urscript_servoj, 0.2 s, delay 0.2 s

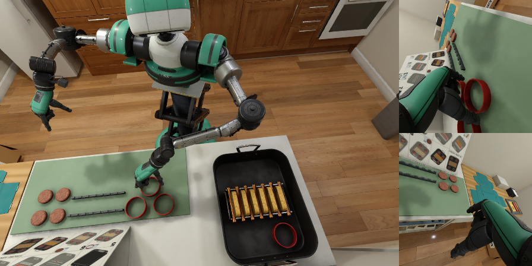R joints 73 86 -48 123 72 -80 46, 466 -349 201, 0 0 -100, 98 -18 0, 65, tips 15 -7 125, 15 101 125, 6 44 74, -10 40 66, -21 39 60. L joints 89 46 -91 103 61 -43 -8, 577 80 50, 41 16 -90, -40 92 -2, 63, tips 15 7 124, 15 -99 126, 6 -43 74, -10 -40 66, -21 -39 60. Torso joints 243. Base. Camera 721 369 846, -48 -17 -86, -30 95 -2
servoj([1.2803, 1.5077, -0.8420, 2.1418, 1.2569, -1.3937, 0.8068]) # right
rq_move(83) # right
set_thumb([0.015, -0.007, 0.125]) # right
set_index([0.015, 0.101, 0.125]) # right
set_middle([0.006, 0.044, 0.074]) # right
set_ring([-0.010, 0.040, 0.066]) # right
set_little([-0.021, 0.039, 0.060]) # right
servoj([1.5449, 0.7998, -1.5862, 1.7959, 1.0702, -0.7520, -0.1350]) # left
rq_move(88) # left
set_thumb([0.015, 0.007, 0.124]) # left
set_index([0.015, -0.099, 0.126]) # left
set_middle([0.006, -0.043, 0.074]) # left
set_ring([-0.010, -0.040, 0.066]) # left
set_little([-0.021, -0.039, 0.060]) # left
set_torso([0.243])
set_base([0.000, 0.000, 0.0000])

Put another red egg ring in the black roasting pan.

set_middle([0.006, 0.043, 0.074]) # right
set_ring([-0.010, 0.040, 0.065]) # right
servoj([1.5112, 0.7950, -1.5948, 1.7830, 1.0328, -0.7240, -0.1242]) # left
set_thumb([0.015, 0.007, 0.125]) # left
set_index([0.015, -0.100, 0.125]) # left
set_middle([0.006, -0.044, 0.073]) # left
set_base([0.000, 0.000, 0.0001])
